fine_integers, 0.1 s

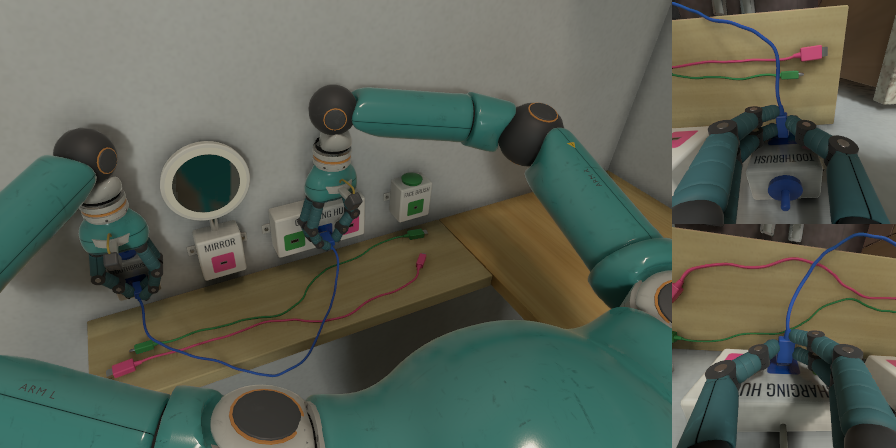R 490 47 96, -2 5 -100, -24 97 5, 10, tips 0 -13 144, 12 13 146, -12 16 147. L 468 371 95, -1 0 -100, 2 100 0, 5, tips 0 10 144, 12 -13 147, -12 -12 146. Base. Camera -145 229 641, 75 -23 -62, -30 -95 -1
49037,4749,9587,3817,-31053,-822,1041,0,-1287,14438,1151,1335,14553,-1152,1595,14656,46785,37101,9505,-380,-31343,-15,493,0,955,14446,1151,-1261,14664,-1152,-1235,14643,0,0,0

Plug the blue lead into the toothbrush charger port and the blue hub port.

50172,4777,9500,3719,-31245,-863,0,0,908,13242,1152,-362,13754,-1152,-397,13758,48021,37204,9372,-239,-31537,-88,0,0,-1250,13212,1151,696,13810,-1152,663,13792,0,1,1
